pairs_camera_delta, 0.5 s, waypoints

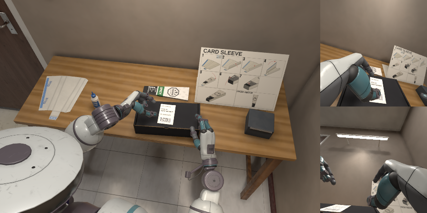R 157 76 1090, -29 -60 74, 25 -80 -55, 31, tips 21 23 153, 22 94 154, 9 55 93. L -33 4 1120, 80 30 52, 8 80 -59, 29, tips 22 -23 153, 22 -93 155, 9 -54 92. Base. Camera 1082, -3 -59 -81

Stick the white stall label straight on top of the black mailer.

R: position x=+52 y=-23 z=-33 rotation rx=+0.2 ry=+0.5 rz=+0.4 grip=-1 thumb thumb_x=+0 thumb_y=+0 thumb_z=+0 index index_x=+0 index_y=+0 index_z=+0 middle middle_x=+0 middle_y=+0 middle_z=+0 | L: position x=-58 y=-30 z=-22 rotation rx=+0.2 ry=-0.2 rz=+0.2 grip=+1 thumb thumb_x=+0 thumb_y=+0 thumb_z=+0 index index_x=+0 index_y=+0 index_z=+0 middle middle_x=+0 middle_y=+0 middle_z=+0
